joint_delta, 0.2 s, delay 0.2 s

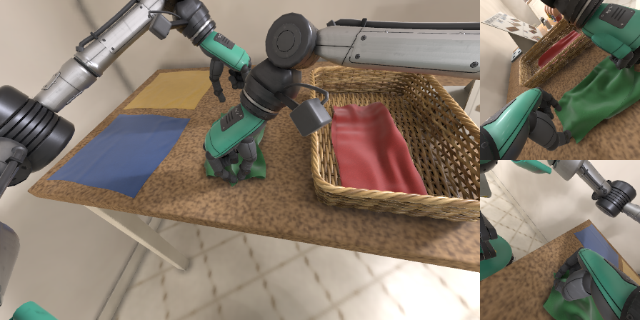R joints 118 11 -91 90 121 -63 -44, 429 153 814, 0 -2 -100, -48 88 -2, 0, tips 14 41 123, 17 55 124, 7 45 63, -10 42 56, -22 42 51. L joints 106 49 -67 77 107 -88 -52, 620 229 853, -1 10 -100, -15 98 10, 27, tips 15 -18 124, 15 -76 125, 6 -44 74, -10 -40 66, -21 -39 60. Torso joints 82. Base. Head 22 28. Camera 242 34 1095, 59 33 -74, 35 -93 -14

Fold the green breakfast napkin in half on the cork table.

R503496500499497504512500t502506498i501494498m500500500r500501499l500500500 L499502498501496497500499t500500500i500500500m500500499r500500500l500500500 E500500
